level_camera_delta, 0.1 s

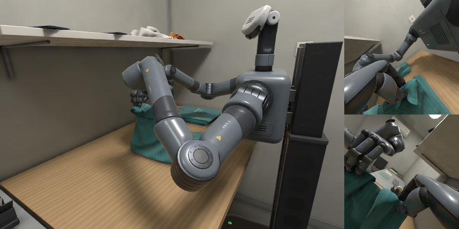R -154 214 841, -26 86 -43, -46 -50 -73, 2, tips 15 35 124, 24 52 125, 6 54 126, -13 48 121. L -17 213 759, 19 94 29, -49 35 -80, 2, tips 15 -32 123, 24 -51 125, 6 -51 126, -13 -49 121. Base. Camera 1251, -1 31 95, 100 3 0

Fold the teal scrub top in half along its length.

R510517515504500497498t508542478i498474487m500485491r501499500 L510516516496500502498t507459480i498526486m500515491r501502499 B500500500
